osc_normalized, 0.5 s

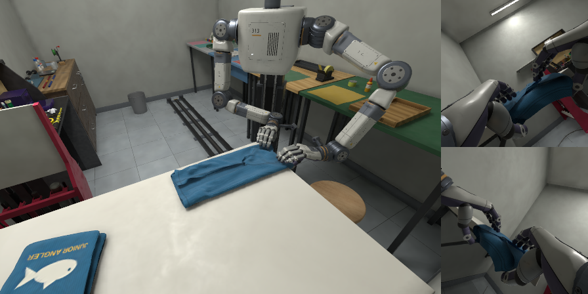R 400 110 796, 82 2 -57, 57 1 82, 66, tips 15 5 125, 21 85 125, 4 86 125, -12 86 122, -28 88 109. L 469 195 795, 47 -67 -57, -33 47 -82, 65, tips 15 -6 124, 21 -86 125, 4 -86 125, -12 -86 121, -28 -88 109. Base. Camera 1175 253 1362, -73 -36 -58, -41 91 -5

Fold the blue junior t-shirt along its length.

[0.024, 0.004, 0.031, 0.000, 0.000, 0.000, -0.06, 0.000, 0.040, 0.000, 0.000, -0.036, 0.000, 0.000, -0.033, 0.000, 0.000, -0.032, 0.000, 0.000, -0.032, -0.001, 0.025, -0.025, 0.035, 0.000, 0.000, 0.000, -0.03, 0.000, -0.043, 0.000, 0.000, 0.038, 0.000, 0.000, 0.032, 0.000, 0.000, 0.032, 0.000, 0.001, 0.038, 0.001, 0.000, 0.000, 0.000]
